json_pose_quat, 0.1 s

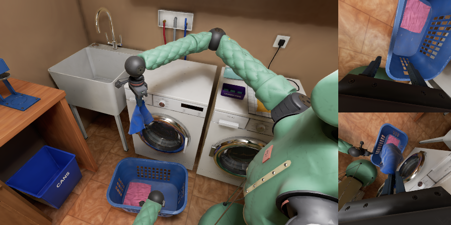R 745 -159 980, 1 -1 -100, 82 -57 1, 7. L 544 60 390, 4 -19 -98, 27 -94 20, 71. Camera 365 422 1549, 26 -69 -68, -93 -38 3
{"right": {"position": [0.745, -0.159, 0.980], "rotation": [0.007, 0.886, 0.464, 0.000], "gripper": 0.007}, "left": {"position": [0.544, 0.060, 0.390], "rotation": [0.099, 0.986, 0.136, 0.006], "gripper": 0.071}}

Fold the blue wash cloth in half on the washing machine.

{"right": {"position": [0.731, -0.200, 1.024], "rotation": [0.004, 0.929, 0.369, -0.001]}}
